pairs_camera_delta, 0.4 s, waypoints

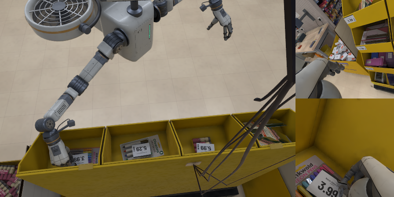R -349 291 1015, 18 55 82, 29 77 -58, 0, tips 16 42 121, 16 59 123, 6 43 72, -10 40 64, -21 39 57. L 394 -370 1239, -1 51 86, -75 -57 33, 96, tips 15 12 123, 21 -106 124, 4 -106 125, -13 -107 122, -28 -104 102. Camera 1323, 1 -51 -86

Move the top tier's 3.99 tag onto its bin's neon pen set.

R: position x=+0 y=+2 z=+4 rotation rx=-3.2 ry=+0.0 rz=-2.2 thumb thumb_x=+0 thumb_y=+5 thumb_z=-1 index index_x=+1 index_y=-5 index_z=-1 middle middle_x=+0 middle_y=+0 middle_z=-5 ring ring_x=+0 ring_y=+0 ring_z=-4 little little_x=+0 little_y=+1 little_z=-4 | L: position x=+0 y=+0 z=+0
